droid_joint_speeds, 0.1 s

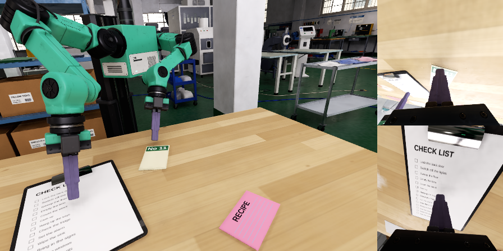R joints 14 112 -53 102 85 -46 37, 317 -612 39, 8 -28 -96, 50 84 -21, 0. L joints 86 -19 -112 85 68 -44 69, 334 -304 32, 12 -49 -87, 76 61 -24, 0. Torso joints 721. Camera 709 -825 336, -39 83 -39, 92 40 -6

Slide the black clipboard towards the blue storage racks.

[-0.01, 0.00, -0.04, 0.02, -0.03, 0.05, 0.03, 1.00, -0.01, -0.04, 0.01, -0.08, 0.05, 0.00, -0.07, 1.00, 0.000]
